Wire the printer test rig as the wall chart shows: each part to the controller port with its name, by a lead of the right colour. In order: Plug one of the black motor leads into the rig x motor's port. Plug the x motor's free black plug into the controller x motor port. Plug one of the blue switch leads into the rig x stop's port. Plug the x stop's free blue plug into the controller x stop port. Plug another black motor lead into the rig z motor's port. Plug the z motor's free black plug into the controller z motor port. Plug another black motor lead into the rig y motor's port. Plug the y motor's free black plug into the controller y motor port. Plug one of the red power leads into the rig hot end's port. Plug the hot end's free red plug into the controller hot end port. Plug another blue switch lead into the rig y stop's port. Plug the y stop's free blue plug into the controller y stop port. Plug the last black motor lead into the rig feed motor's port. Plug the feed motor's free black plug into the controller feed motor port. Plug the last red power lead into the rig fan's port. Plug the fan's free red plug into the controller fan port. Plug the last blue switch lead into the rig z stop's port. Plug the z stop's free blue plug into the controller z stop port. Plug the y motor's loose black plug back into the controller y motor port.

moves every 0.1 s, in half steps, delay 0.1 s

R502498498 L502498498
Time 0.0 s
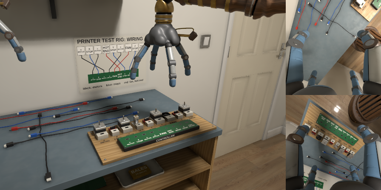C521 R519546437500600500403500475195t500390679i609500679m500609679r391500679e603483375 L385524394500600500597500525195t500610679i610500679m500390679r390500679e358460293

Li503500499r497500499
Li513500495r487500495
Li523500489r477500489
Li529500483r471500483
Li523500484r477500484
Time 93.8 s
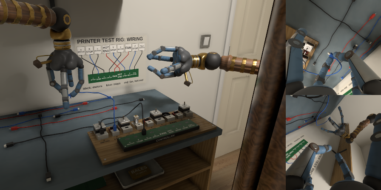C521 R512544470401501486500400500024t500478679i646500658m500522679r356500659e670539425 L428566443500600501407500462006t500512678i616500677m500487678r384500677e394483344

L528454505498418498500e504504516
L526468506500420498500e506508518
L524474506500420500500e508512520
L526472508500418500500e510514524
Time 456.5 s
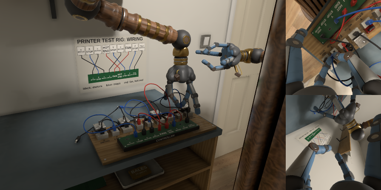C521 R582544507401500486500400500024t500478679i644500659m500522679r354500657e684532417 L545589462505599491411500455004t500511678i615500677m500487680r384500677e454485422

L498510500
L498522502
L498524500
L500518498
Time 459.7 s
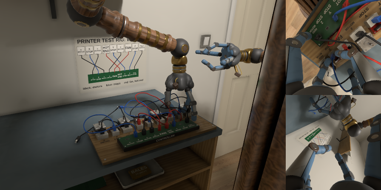C521 R582544507401500486500400500024t500478679i644500659m500522679r354500657e684532417 L545598463505599491411500455023t500520678i602500679m500478680r407500680e456490421

Lm499509499r507500499
Lm499506498r506500499
Lm500501498
Lm500492501
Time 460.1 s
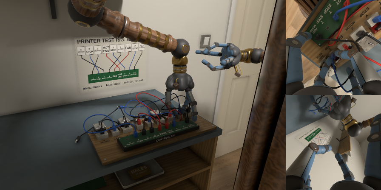C521 R582544507401500486500400500024t500478679i644500659m500522679r354500657e684532417 L545598463505599491411500455016t500520678i602500679m500484680r414500679e456490422

Lm501491501
Lm501491500
L500488498m500491500
L500470498m500493501
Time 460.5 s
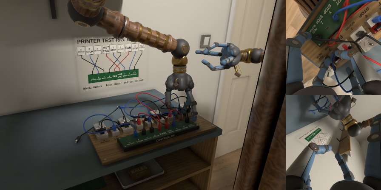C521 R582544507401500486500400500024t500478679i644500659m500522679r354500657e684532417 L545598463505599491411500455023t500520678i602500679m501478679r415500679e456490422

L500452496502500500500m499498501e494472506
L500440496506500502500t500501500m499503500e492460508
L500436496510500506500m499505499e494458508
L500438496512500506500t500502500e496458508
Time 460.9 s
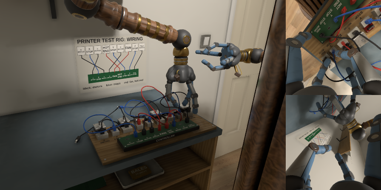C521 R582544507401500486500400500024t500478679i644500659m500522679r354500657e684532417 L545587463503600494411500454026t500521678i602500679m500475680r415500679e454484422

L500444498510500504500e498462508
L498450500
L488438504
L474420510e482454498
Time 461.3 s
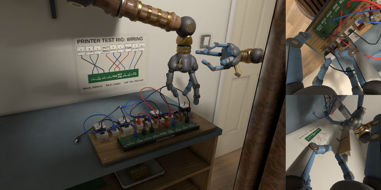C521 R582544507401500486500400500024t500478679i644500659m500522679r354500657e684532417 L544572464501600500411501454025t500522678i602500679m500477679r415500679e451474423

L448418513e464448487
L422432515e444456473
L400448514
L394456514
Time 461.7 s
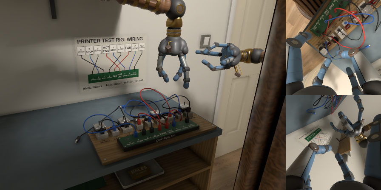C521 R582544507401500486500400500024t500478679i644500659m500522679r354500657e684532417 L528557467501600500411501454025t500522678i602500679m500477679r415500679e438464417

L410466514
L438478509500500502500e470484477
L466486503e486486490
L488494500e500496500
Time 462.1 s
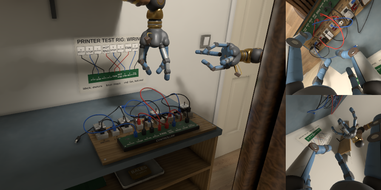C521 R582544507401500486500400500024t500478679i644500659m500522679r354500657e684532417 L513552470501600500411501455025t500522678i602500679m500477679r415500679e430460410

Le502502502
hold
hold
hold
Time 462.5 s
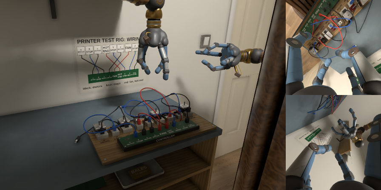C521 R582544507401500486500400500024t500478679i644500659m500522679r354500657e684532417 L513552470500600500411500455025t500522678i602500679m500477679r415500679e430460410

L496498498500502500500i507500499m500501500r494500500
L484496506502516502500t500496501i544500479m500505500r439500479
L468494513504534504500
L446490525506556508500t500496500r455500479e488482490
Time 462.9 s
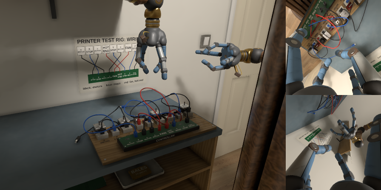C521 R582544507401500486500400500024t500478679i644500659m500522679r354500657e684532417 L511551471499600501407500463021t500520679i628500671m500480679r381500674e429459410

L427488533510574510500t500493496i506500495m500512494r489500492e482472484
L423492537510582512500t500499500i502500498m500501500r496500497e478476480
L427506537510584514500e478490480
L441536537510584516500e490508492
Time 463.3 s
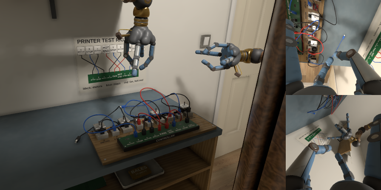C521 R582543507401500486500400500024t500478679i644500659m500522679r354500657e684532417 L493550481493599510404491527012t500517679i645500659m500485678r354500658e423454405

Re496500506 L457570535508584520500m500498501e506522506
L465590535506582520500e514532514
Re498508506 L471596533504578518500e516536516
L473590530494566508500e522534518
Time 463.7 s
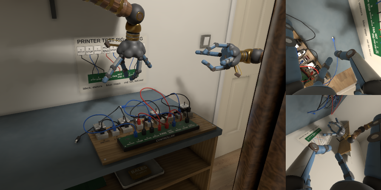C521 R582544507401500486500400500024t500478679i644500659m500522679r354500657e684533417 L485566489489598518435479573015t500518679i646500658m500483679r354500657e424458406

L474586522482552498500e524546518
R498498496 L476578520476542492500e530558521
L480566516476532490500e536564525
L488546510480520492500
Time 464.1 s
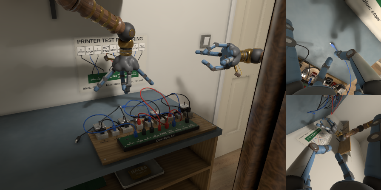C521 R582544507401500486500400500024t500478679i644500659m500522679r354500657e684533417 L479586494498600504470496595015t500518679i646500658m500483679r354500657e431470411

L494522502490510496500
hold
hold
L500498496
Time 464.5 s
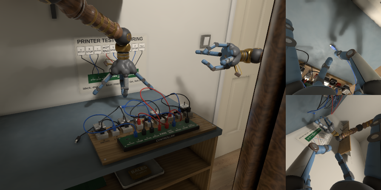C521 R582544507401500486500400500024t500478679i644500659m500522679r354500657e684533417 L479589495500600499474501597015t500518679i646500658m500483679r354500657e433474412

hold
hold
Re494490506 L498516500500496500500t500504500m500496500
L498534500500494500500
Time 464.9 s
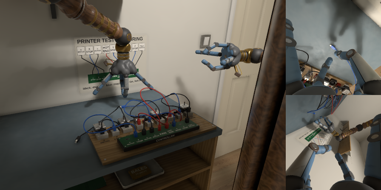C521 R582544507401500486500400500024t500478679i644500659m500522679r354500657e684533417 L479589495500600499474501596015t500518679i646500658m500483679r354500657e433474412

L498540498502494500500
L498542498502494502500m500498500
L500538498
L500536496500498500500e520526508
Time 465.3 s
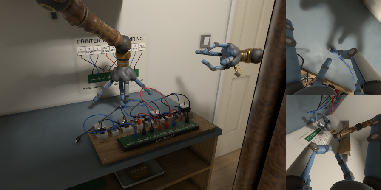C521 R582544507401500486500400500024t500478679i644500659m500522679r354500657e684532417 L479600495499600499469501595022t500521679i646500658m500479679r354500657e437481413

L498528498
L500520498
L500512496
L498506498
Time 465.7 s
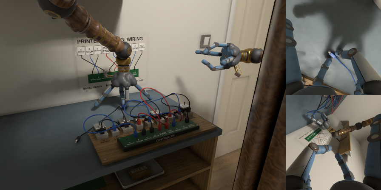C521 R582544507401500486500400500024t500478679i644500659m500522679r354500657e684532417 L479605495500600499469501595022t500521679i646500658m500479679r354500657e439484413

hold
hold
Lt500498500m500503500
L500502496t500495500m500505500
hold
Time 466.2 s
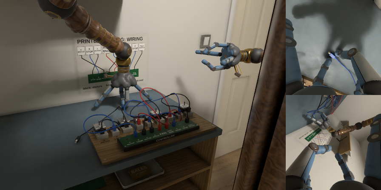C521 R582544507401500486500400500024t500478679i644500659m500522679r354500657e684532417 L479605496500600499469500595020t500520679i646500658m500480679r354500657e439484413

Lt500495500m500505500
Lt500496500m500505500
Lt500496500m500505500
Lt500499499m500502499
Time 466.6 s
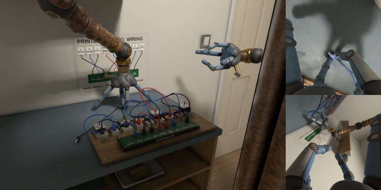C521 R582544507401500486500400500024t500478679i644500659m500522679r354500657e684532417 L479605495500600499469500595010t500514679i646500658m500485679r354500657e439484413

L500502498t500495497i497500503m500508495r502500502
Lt500491494i492500506m500513491r506500506
Lt500490494m500514491r508500507
Li492500506r508500506
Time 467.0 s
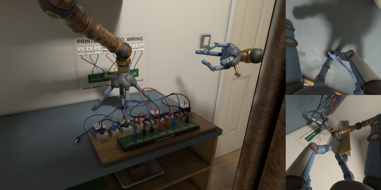C521 R582544507401500486500400500024t500478679i644500659m500522679r354500657e684532417 L479605496500600499469500595007t500513678i640500662m500487678r357500661e439484413

Li492500506m500513493r508500506
L500498496i492500505r508500506
Li492500505r508500505
Li492500505r508500505
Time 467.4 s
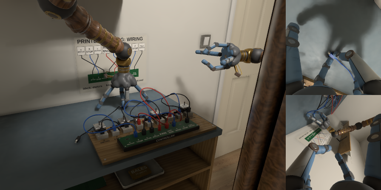C521 R582544507401500486500400500024t500478679i644500659m500522679r354500657e684532417 L479606495500600499469500595007t500513678i631500669m500487678r367500668e439484413

Lt500489494i492500505m500517490r506500504
L500486496502498500500t500484491i491500505m500523485r507500504
L502470496506492500500t500484490i492500504m500524484
L506442494514474502500t500484490i494500503m500524484r503500502
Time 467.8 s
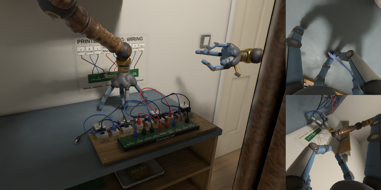C521 R582544507401500486500400500024t500478679i644500659m500522679r354500657e684532417 L479605495499600500468500595006t500513678i623500674m500487678r374500673e438484413

L512418492522458502500i496500502r503500501e456456477
L518408492524450502500e464450483
L518412492524448502500
L520414492524446502500r503500501
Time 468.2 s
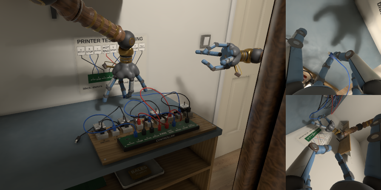C521 R582544506401500486500400500024t500478679i644500659m500522679r354500657e684532417 L481589495496599514443486581006t500512678i617500677m500487678r380500675e429473409

L526400486518438498500i499500500r504500502
L530384481510430490500e496456500
L532376477504426484500e496450500
L533378473500424480500e500458502
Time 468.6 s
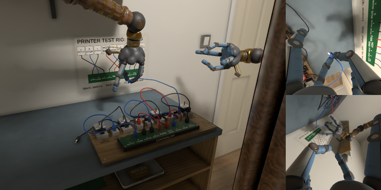C521 R582543507401500486500400500024t500478679i644500659m500522679r354500657e684532417 L488562493488596524409480536006t500512678i615500677m500487678r384500677e425459406

L532398477498422480500e506474506
Re496490506 L532422485498420482500e518482516
L536460487496416486500e526500522
L536480493496414488500e537512533
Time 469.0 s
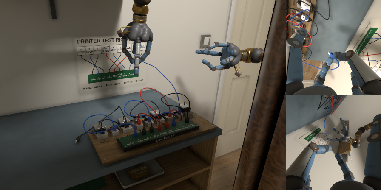C521 R582543506401500486500400500024t500478679i644500659m500522679r354500657e683531417 L494544488489598519401492485006t500512678i615500677m500487678r384500677e426455407

L536490495496414488500e535516531
L534492495498414488500e532514527
L532492493498414490500e532518525
L532492493498414490500e528520521
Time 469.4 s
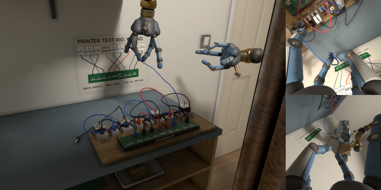C521 R582544507401500486500400500024t500478679i644500659m500522679r354500657e684532417 L503541487489599508438500421006t500512678i615500677m500487678r384500677e433458413

L532492495498414490500e526518518
R496498496 L534492493498414488500e518518512
R478496486 L532490493500416488500e518518512
R454492473 L530490495500418490500e516516510
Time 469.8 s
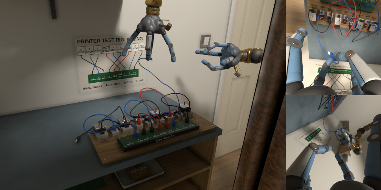C521 R581544506401500487500400500024t500478679i644500659m500522679r354500657e684532416 L511539486495600501501501400006t500512678i615500677m500487678r384500677e437461416

R427490459 L524494494500434492500e510512506
R409488448 L516496494500456494500
R401486446e478520492 L508494494500476496500
R399486450e476512502
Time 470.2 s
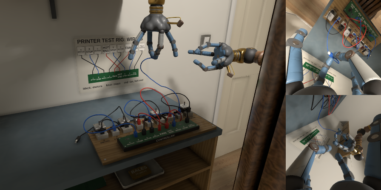C521 R567542499401500486500400500024t500478679i644500659m500522679r354500657e682536414 L516538486499600500542500409006t500512678i615500677m500487678r384500677e438463417

R395492462e470516515
R390498474e463520529
R406498482e465514531
R426498487e469510527
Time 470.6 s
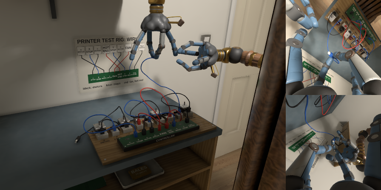C521 R544540491401500486500400500024t500478679i644500659m500522679r354500657e675540416 L516538485500600499545500411006t500512678i615500677m500487678r384500677e438463417

R430498487e469510527
R424498485e465510531 L500498496
R436498487e469508527
R456498491e478506520
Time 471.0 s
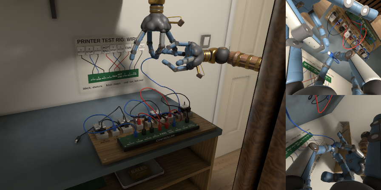C521 R525540488401500486500400500024t500478679i644500659m500522679r354500657e667542423 L516538486500600499545500411006t500512678i615500677m500487678r384500677e438463417

R476500496e486502514
R490500498
hold
hold
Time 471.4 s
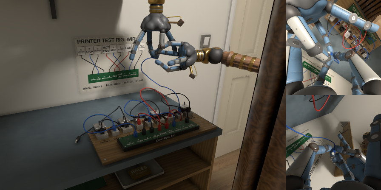C521 R521540488401500486500400500024t500478679i644500659m500522679r354500657e666542424 L516538486500600499545500411006t500512678i615500677m500487678r384500677e438463417

hold
R500500496t500502500i502500498m500498500
Rt500504500m500495500
Rt500504500
R500498496t500505500m500495500
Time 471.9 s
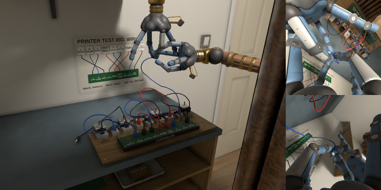C521 R521541487401500486500400500021t500480679i644500660m500520679r354500657e666543424 L516538486500600499545500411006t500512678i615500677m500487678r384500677e438463417

Rt500505500m500495500
Rt500505500m500495500
Rt500505500m500494500
Rt500501500m500498499
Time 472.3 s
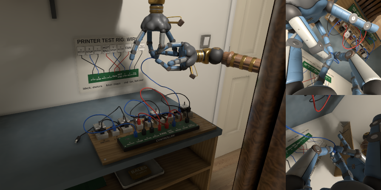C521 R521541487401500486500400500009t500486679i643500660m500514680r354500657e666543424 L516538486500600499545500411006t500512678i615500677m500487678r384500677e438463417

Rt500509494i501500499m500485491r503500503
Rt500518488i497500502m500473481r505500505
Rt500524483i493500505m500465473r508500506
Rt500522484i492500506m500466474r508500506
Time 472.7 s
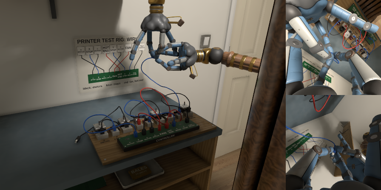C521 R521541487401500486500400500005t500488678i639500663m500513679r357500660e666543424 L516538486500600499545500411006t500512678i615500677m500487678r384500677e438463417

Rt500523484i495500504m500466474r508500506 L498498496502500498500t500488493m500518489
Rt500522485i498500501r508500505 L496498496506500488500t500496498m500507497
Rr508500505 L494500494510500476500t500501500m500499500
Ri499500500r508500505 L490502492519500458500t500501500m500499500
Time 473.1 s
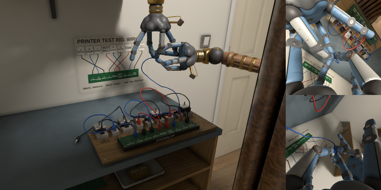C521 R521541487401500486500400500004t500488677i630500670m500512678r368500668e666543424 L517538486506600502545499411007t500513678i615500677m500486679r384500677e433466412

Ri495500503r508500505 L486504492527500444500t500502499m500498499
Ri493500504r508500505 L486506490531500439500t500502499m500498499e414610380
Ri493500504r509500504 L488506490531500437500t500503500m500497500e432608377
Rr509500504 L492506492531500435500m500497500e446600375
